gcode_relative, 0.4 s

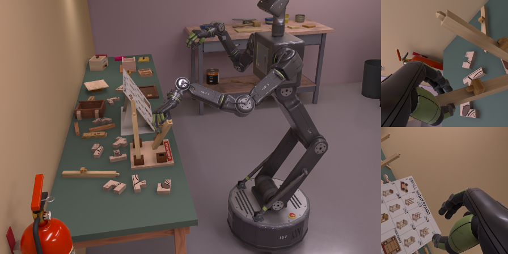R 409 -391 391, 68 0 -73, 61 54 57, 35, tips 15 22 124, 24 72 125, 7 72 125, -10 40 66, -21 39 60. L 679 332 212, 4 41 -91, -94 -28 -17, 17, tips 15 -28 124, 24 -60 125, 6 -61 125, -10 -43 56, -22 -42 50. Base. Camera 804 1801 952, -15 -88 -44, -98 18 -3

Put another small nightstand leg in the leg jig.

T1 G91 G1 X0.0 Y-0.4 Z-0.1
T2 G91 G1 X7.6 Y-32.6 Z22.6 A14.1 B6.0 C-3.9 S2.7
